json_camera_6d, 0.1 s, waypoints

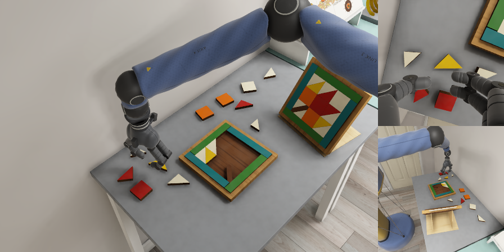R -136 115 1240, 7 67 74, 87 32 -37, 36, tips 0 -30 159, 15 29 161, -15 28 161. Base. Camera 1045, -6 -67 -74
{"arm": {"position": [-0.136, 0.115, 1.240], "rotation": [0.485, -0.672, 0.560, 0.872, 0.322, -0.369], "gripper": 0.036, "thumb": [0.000, -0.030, 0.159], "index": [0.015, 0.029, 0.161], "middle": [-0.015, 0.028, 0.161]}, "base": [0.000, 0.000, 0.000]}

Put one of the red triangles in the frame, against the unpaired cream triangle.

{"arm": {"position": [-0.195, 0.142, 1.237], "rotation": [0.536, -0.652, 0.536, 0.842, 0.367, -0.396], "gripper": 0.037, "thumb": [0.000, -0.030, 0.159], "index": [0.015, 0.029, 0.160], "middle": [-0.015, 0.028, 0.160]}, "base": [0.000, 0.000, -0.001]}
